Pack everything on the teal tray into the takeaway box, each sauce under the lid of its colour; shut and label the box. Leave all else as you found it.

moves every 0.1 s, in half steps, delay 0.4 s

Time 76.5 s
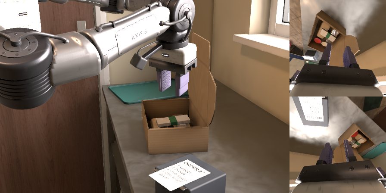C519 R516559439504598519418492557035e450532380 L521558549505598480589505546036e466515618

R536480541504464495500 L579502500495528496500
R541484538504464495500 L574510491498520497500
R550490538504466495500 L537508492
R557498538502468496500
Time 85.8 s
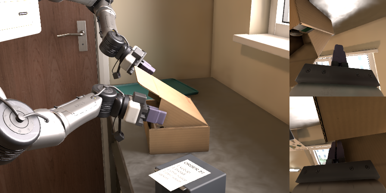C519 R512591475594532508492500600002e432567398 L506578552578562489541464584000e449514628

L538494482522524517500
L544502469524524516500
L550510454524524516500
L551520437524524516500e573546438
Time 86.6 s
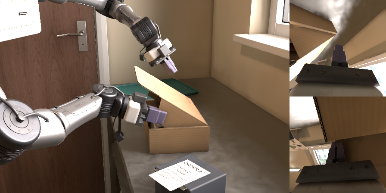C519 R512591475594533508492500600002e432567399 L525576543555583490576455547000e462519620

L545534422521522516500
L537538434517518513500
L531542447512512509500
L524548462508506505500
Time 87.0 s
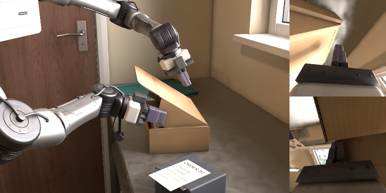C519 R512591475594533508492500600002e432567399 L536584525542591496588460524000e478528602

L517548474
L507544484
R500502500500500500518 L497534490
L495520496
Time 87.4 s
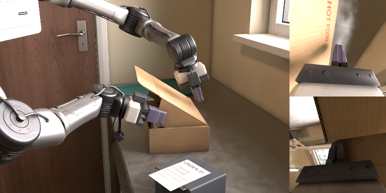C519 R512591475594533508492500600002e432567399 L544593511534594502594466508000e489534582

hold
hold
L498504501
R500498500
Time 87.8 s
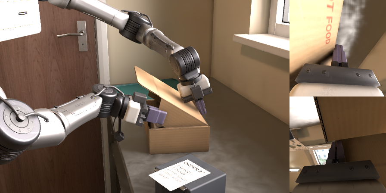C519 R512591475594532508492500600002e432567399 L545601508533594503594466508000e490538575

R493496500
R457484495
R421472493501500502480
R411462499498496513500e480502470
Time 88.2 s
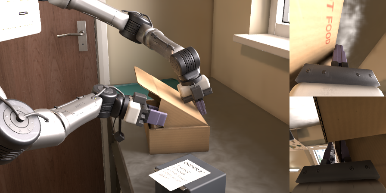C519 R512592475594532508492500600020e432567399 L545601508533594503594467508000e490539575

R419456508495492524500e501490478
R432450515494492529500e514486492
R439452522493490532500e525486506
R453452535493488535500e539486526
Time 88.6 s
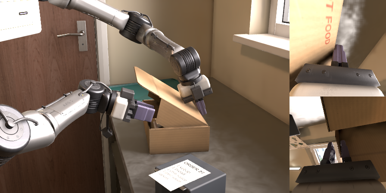C519 R501587474594534508491500600020e427568395 L545601508533594503594467508000e490539575

R469454546493488535500e551484547
R485454560493488535500e558482566
R496456568493488535500e560480578
R501460569493490535500e556476583
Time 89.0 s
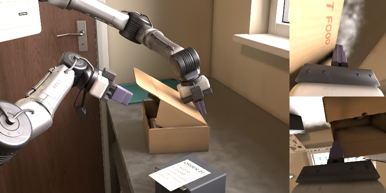C519 R486577478583554513484501599000e429566393 L545601508533594503594467508000e490539575

R507464566495490531500e548474581
R519474559497494518500
R528486546
R520494525
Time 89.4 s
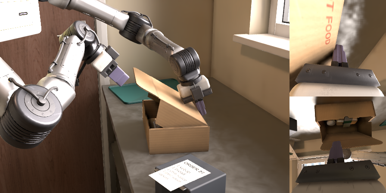C519 R483568489567572516476501597000e441562406 L545601508533594503594467508000e490539575

hold
hold
hold
R504516502
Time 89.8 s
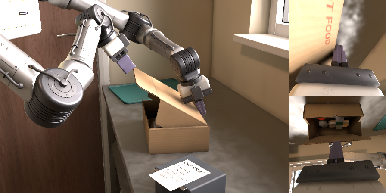C519 R488562503555582516471500596000e450558421 L545601508533594503594466508000e490539575

R505532504
R499538503503500489500
R491536501507500477500
R487534498509500472500
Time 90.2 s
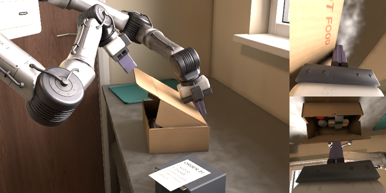C519 R488562503555582516471500596000e450557421 L545601508533594503594466508000e490539575

R492536498510500471500
R499540498509500472500e472522472
R504544500507500473500e474520476
R516550500507500477500e475518482
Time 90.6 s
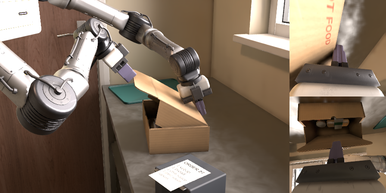C519 R488570503564575519471500596000e446561419 L545601508534594503594466508000e490539575

R528556500506502483500e479514489
R542554501504502486500
R549548501502500492500
R550538503501500495500
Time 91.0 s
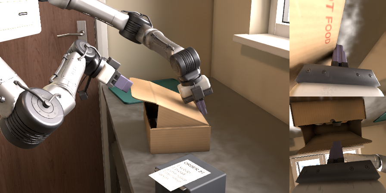C519 R486578504578558524471500596000e440566414 L546601508534594503593465508000e490539575

R550530503
R533514501
hold
R503500498
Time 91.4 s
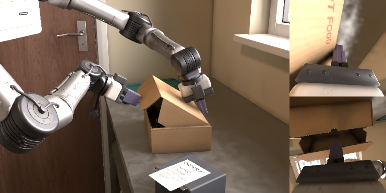C519 R494589504582551525471500596000e436569413 L546601508534594503594466508000e490539575

hold
L493508497501500497500
R501504497498500508500 L493506497500500493500
R500512496494500517500 L493506497500500488500
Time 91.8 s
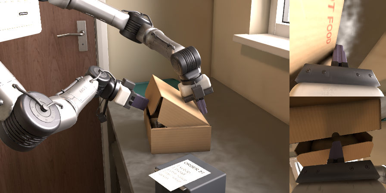C519 R499592505583550525471500596000e437568414 L545600508533594503594467508000e490538575

R501514495493502523500 L493506497502500487500
R503512493493502523500e521484504 L495506499502500487500
R503508493493500523500 L495506499500500488500
R504502495492500521500 L496506498500500488500
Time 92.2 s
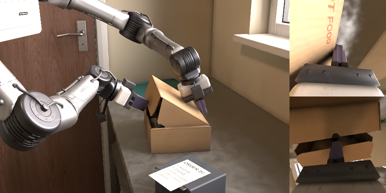C519 R499593504580554525471500596000e437568414 L545600508536593503593464508000e490539576

R504500495492502521500 L496506498500502488500e499500503
R505500497494502522500 L496508498501502490500
R501506497494500522500 L497506499502500487500
R499510498492500521500 L497506499502500487500
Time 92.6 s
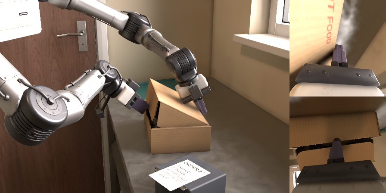C519 R498595504570568522471500596000e441565416 L545600508542590504590457508000e489539577

R497512499492500518500 L497506499502500487500
R497504499496500514500 L497506499502500487500
R492470498501500502500 L497506499502500487500
R490430499503500489500e513484487 L497506499500500488500
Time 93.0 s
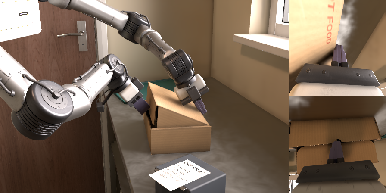C519 R498596503558579518471500596000e444563418 L545600508549587504587450507000e489539577

R504412502505500481500e519476489 L497504499501500490500
R522418506507500477500e520476495 L500502500502500492500
R552454509504500484500e523478507 L504490500500500504500
R573494513e522480522 L507474500498500520500
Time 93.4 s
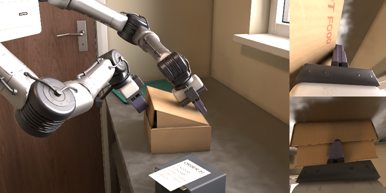C519 R496593503554583517471500596000e445562419 L545600508556582505582443507000e488540578

R564520511e512488521 L515460505497500527500
R539534507502500499500e501500513 L513458513497500530500
R510542501 L502462538499500522500
R491544501 L496468568499500510500
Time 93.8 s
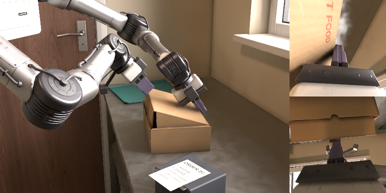C519 R504580505564575519471500596000e450557418 L546598508555583505583445507000e488540578

R488544500 L494472587
R492538502 L493478586
R495534499 L496486551
R496532498 L498496515
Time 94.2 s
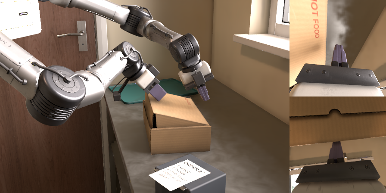C519 R511587506564574519471500596000e451557421 L548589514540592504591460508000e490533581

R498522497
hold
hold
hold
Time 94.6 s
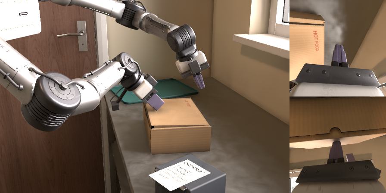C519 R510595506564574520471500596000e448560422 L547585529539592503592461508000e485528594

R496472465494496490500e507486461 L478494511499500514520
R494446431488490479534 L457486521497500530500
R496448423483488475500 L450480522495500535500
R497464432482486473500 L450480525498500536500
R495476440484486472500 L447478529498500536500
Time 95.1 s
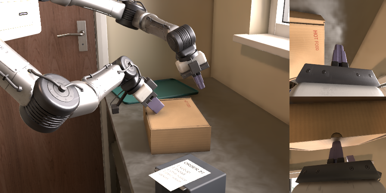C519 R510596506564574520471500596000e447561422 L547585528539592503592461508000e485528594

R495484440484486472500e486484434 L452480524496500533500
R495490440483486471500e483484436 L470488513496502521500
R497492439483486471500e479486438
R495492440483486471500e475486438 L498498501501500502500
